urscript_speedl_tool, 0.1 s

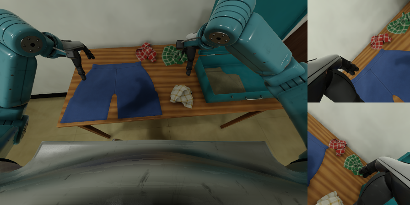R 132 316 346, 0 100 0, 0 0 100, 96, tips 15 -12 123, 21 106 124, 4 106 125. L -278 337 341, 0 100 0, 0 0 -100, 96, tips 15 12 123, 21 -106 124, 4 -106 125. Base. Head 0 63. Camera 659, 0 89 45, 100 0 0

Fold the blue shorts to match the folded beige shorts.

speedl(in_tool([0.000, 0.000, 0.000, 0.00, 0.00, 0.00]), a=5) # right
rq_move(0) # right
set_thumb([0.000, 0.000, 0.000]) # right
set_index([0.000, 0.000, 0.000]) # right
set_middle([0.000, 0.000, 0.000]) # right
speedl(in_tool([0.000, 0.000, 0.000, 0.00, 0.00, 0.00]), a=5) # left
rq_move(0) # left
set_thumb([0.000, 0.000, 0.000]) # left
set_index([0.000, 0.000, 0.000]) # left
set_middle([0.000, 0.000, 0.000]) # left
set_base([0.101, 0.161, 0.64])
set_head([0.00, 0.00])
